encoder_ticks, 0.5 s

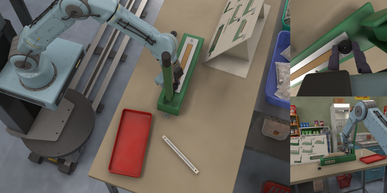R joints -19 36 -11 90 -18 43 28, 663 85 92, 32 -13 -94, -39 -92 0, 26. Torso joints 457. Base. Camera 823 -599 1329, -18 42 -89, 94 34 -3
1835,2463,1921,3077,1841,2533,2363,26,457,0,0,2048

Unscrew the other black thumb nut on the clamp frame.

1858,2453,1952,3087,1844,2517,2306,37,457,0,0,2048
